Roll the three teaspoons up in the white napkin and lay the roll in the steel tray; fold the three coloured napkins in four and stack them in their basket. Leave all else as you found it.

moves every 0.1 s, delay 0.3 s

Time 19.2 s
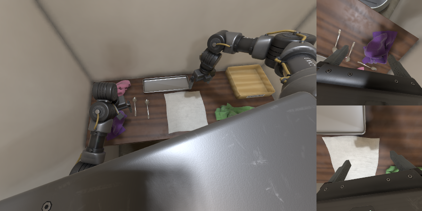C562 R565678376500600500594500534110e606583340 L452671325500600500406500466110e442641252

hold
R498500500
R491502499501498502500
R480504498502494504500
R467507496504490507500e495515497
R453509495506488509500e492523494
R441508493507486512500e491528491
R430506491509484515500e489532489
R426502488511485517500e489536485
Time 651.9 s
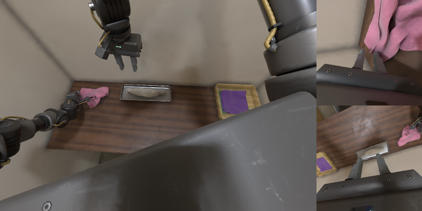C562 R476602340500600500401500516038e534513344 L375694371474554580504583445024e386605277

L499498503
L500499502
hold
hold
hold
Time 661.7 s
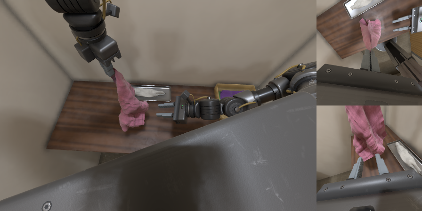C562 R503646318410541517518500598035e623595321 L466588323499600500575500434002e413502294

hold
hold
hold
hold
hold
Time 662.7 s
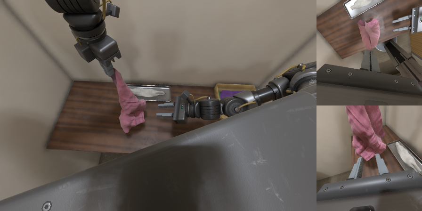C562 R503646318410541517518500598035e623595321 L466588323499600500575500434002e413502294

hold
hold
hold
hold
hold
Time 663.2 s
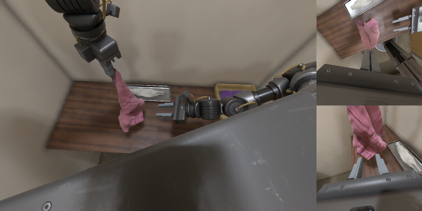C562 R503646318410541517518500598035e623595321 L466588323499600500575500434002e413502294

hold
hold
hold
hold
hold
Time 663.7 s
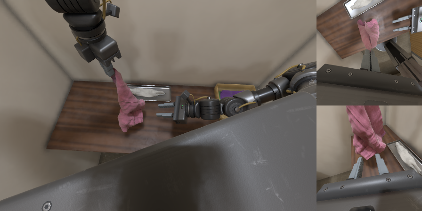C562 R503646318410541517518500598035e623595321 L466588323499600500575500434002e413502294

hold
L500500500500503500500
L500500500500507500500
L500499500500511500500
L500499499500515500500
L500500499500516500500
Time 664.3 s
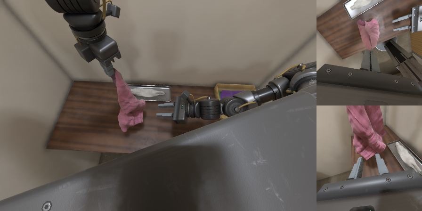C562 R503646318410541517518500598035e623595321 L466588323499600500573501431002e413502294

L500500500500516500500
L500500500499516499500e501495497
L500500500499517499500
L500500500500517500500
L500500499500517500500
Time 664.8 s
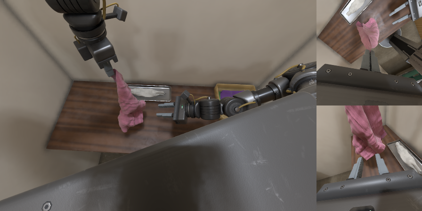C562 R503646318410541517518500598035e623595321 L466588323500600500551500414002e414500294

L500499499500516500500
L500499500500516500500
L500500500500517500500
L500500500500517500500
L499500500500516500500
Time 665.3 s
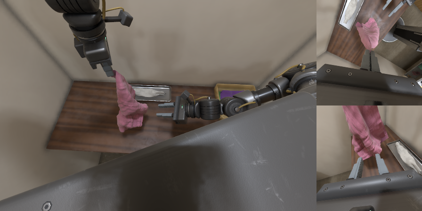C562 R503646318410541517518500598035e623595321 L466588323500600500524500403002e415499293

L499500500500516500500
L500500499500516500500
L500500499500517500500
L500500500500517500500
L500500500500516500500
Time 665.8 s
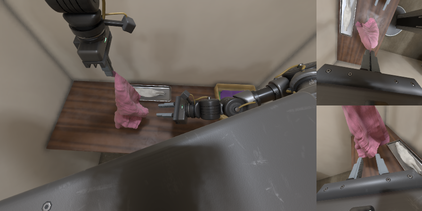C562 R503646318410541517518500598035e623595321 L466588323500600500495500400002e415498292

L500499500500516500500
L500499500500516500500
L500500500500517500500
L500500500500517500500
L499500500500516500500
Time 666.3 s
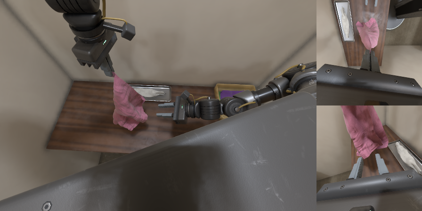C562 R503646318410541517518500598035e623595321 L466588323500600500463500407002e416497292

L500499500500516500500
L500500499500516500500
L500500499500516500500
L500500500500514499500
L500500500500510500500
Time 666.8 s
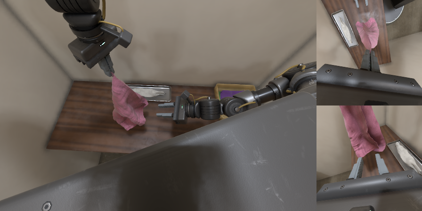C562 R503646318410541517518500598035e623595321 L466588323499600500440500420002e416496291

L499500500500505500500
hold
hold
hold
hold
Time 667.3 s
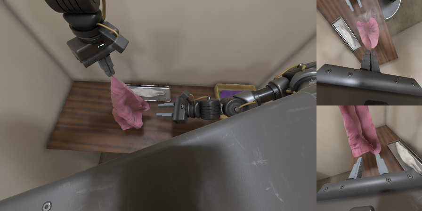C562 R503646318410541517518500598035e623595321 L466588323500600500429500430002e416495291

hold
hold
hold
hold
hold
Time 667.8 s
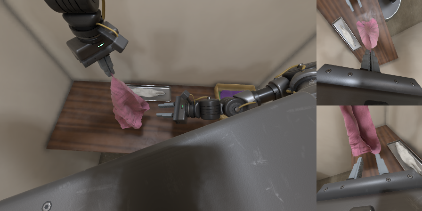C562 R503646318410541517518500598035e623595321 L466588323500600500429500430002e416495291

hold
hold
hold
hold
hold
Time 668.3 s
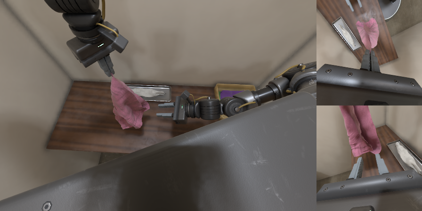C562 R503646318410541517518500598035e623595321 L466588323500600500429500430002e416495291

hold
hold
hold
hold
hold
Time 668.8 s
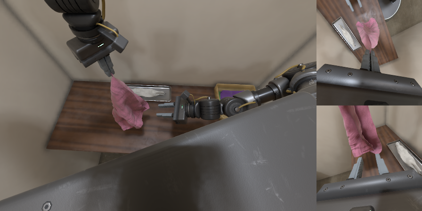C562 R503646318410541517518500598035e623595321 L466588323500600500429500430002e416495291

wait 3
R498501502500498500493
R496502504500496500500
R494503507500493500500
R492504509500491500500 L500500500
R491504510500490500500
R491504509500490500500
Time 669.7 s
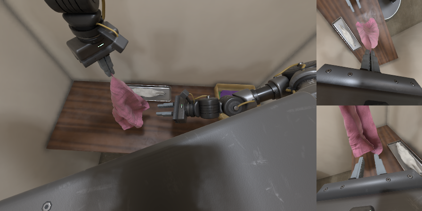C562 R502647319410541513515500599028e621594323 L466588323500600500429500430002e416495291

R491504509500490500500
R492504509500490499500
R492504509500490499500
R492504509500491500500
R493504508500492500500
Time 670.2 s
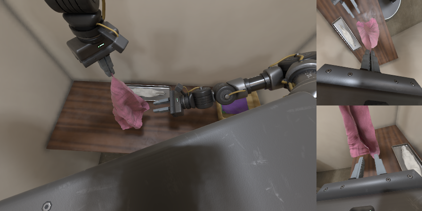C562 R497649324409540497497500600028e616591330 L466588323500600500429500430002e416495291

R495502505500494500500
R497501502
hold
hold
hold
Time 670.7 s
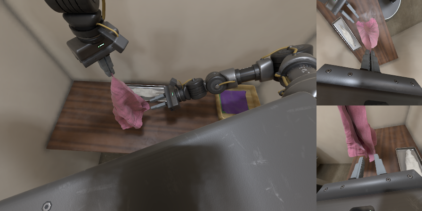C563 R494650328410541485483500599028e611590334 L466588323500600500429500430002e416495291

hold
R500500500
hold
hold
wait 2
R499501499
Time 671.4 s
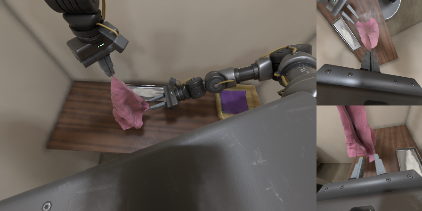C562 R494651328410541485483500599028e611590334 L466588323500600500429500430002e416495291

R497502498
R495504496
R494504496
R493505496501500500500
R492505497
R492505497
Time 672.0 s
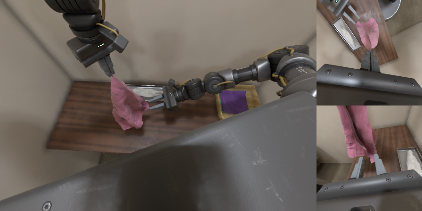C562 R492652327410541485483500599028e609591335 L466588323500600500429500430002e416495291

R492504497
R492504498
R492504498
R491503499
R492503499
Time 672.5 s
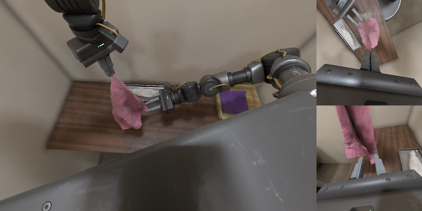C562 R488654326410541485483499599028e606594335 L466588323500600500429500430002e416495291

R493503499e492501504
R495502499
R497501500
hold
hold
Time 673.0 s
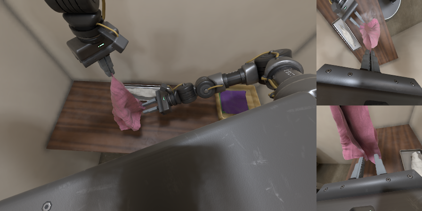C562 R484656325410541485483499599028e602596336 L466588323500600500429500430002e416495291

hold
R500499500
hold
hold
hold
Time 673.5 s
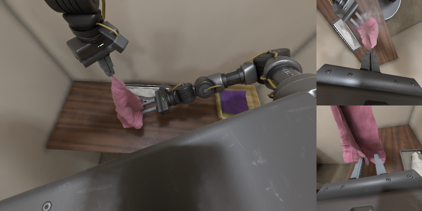C562 R484656325410541485483499599028e602596337 L466588323500600500429500430002e416495291

hold
hold
hold
hold
hold
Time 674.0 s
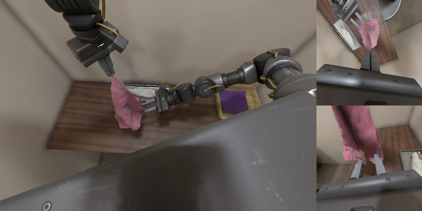C562 R484656325410541485483499599028e602596337 L466588323500600500429500430002e416495291

hold
hold
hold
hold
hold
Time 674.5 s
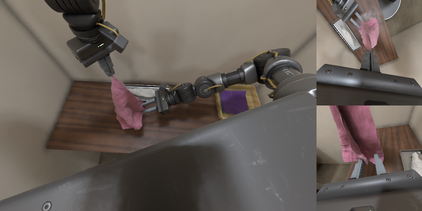C562 R484656325410541485483499599028e602596337 L466588323500600500429500430002e416495291

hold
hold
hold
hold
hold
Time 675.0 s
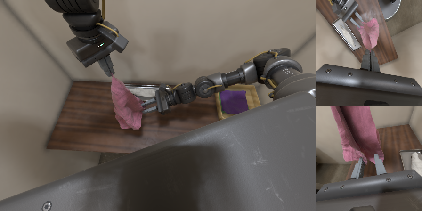C562 R484656325410541485483499599028e602596337 L466588323500600500429500430002e416495291

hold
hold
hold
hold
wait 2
R500501498500500500493
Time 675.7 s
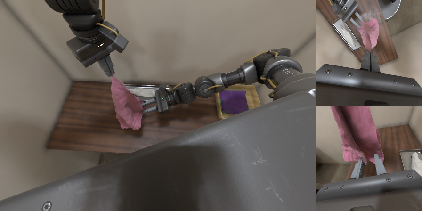C562 R484656325410541485483499599028e602596337 L466588323500600500429500430002e416495291

R500503497
R499503497
R499502498500500500493
hold
R500500499500500500495
hold
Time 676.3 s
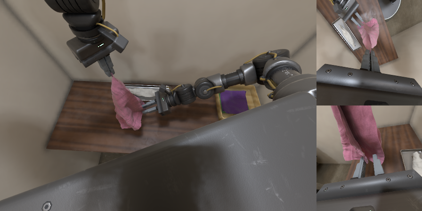C562 R484657324410541485483499599014e601597336 L466588323500600500429500430002e416495291

R500500500500500500497
hold
R500500500500500500497
hold
hold
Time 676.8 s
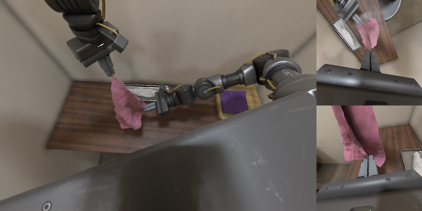C562 R484657324410541485483499599002e601597336 L466588323500600500429500430002e416495291

R500499500500500500504
hold
hold
hold
hold
hold
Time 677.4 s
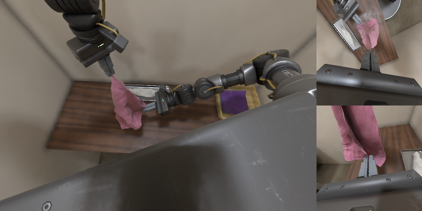C562 R484657324410541485483499599002e601597336 L466588323500600500429500430002e416495291

R503498500500499498500 L498499498499499500500
R506495499500499496500 L497499496499497500500
R509492499500498494500 L495499494498494501500
R512490499500498492500 L494499492497493501500e498496497
R513488500500497490500 L494498491497492501500e497496496
R513488500500497490500 L494498492498492501500
R513488500500497490500 L493499492498492501500
R512488499500497491500 L493500492497492501500
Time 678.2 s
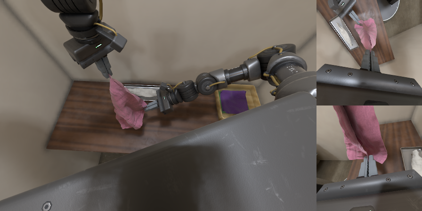C562 R488653324415549483481501598002e604589339 L464588320499600497435497424002e415494290

R512488499500497490500 L494501492497492501500
R512488499500497490500 L495501492497492501500
R512488499500497490500 L495501492497492501500
R512488499500497491500 L495502492497492501500
R511487499500497491500 L495503492497491501500
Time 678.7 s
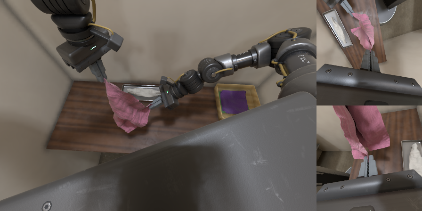C562 R495646324427564479476505597002e604578343 L460588316498600492448492415002e412495289

R511488499500497490500 L495503492497491501500
R510488499500497490500 L495503492498492501500
R510488499500497490500 L495503492498492501500
R510488498500497490500 L496504492497492501500
R510488498500497490500 L496505492497492501500
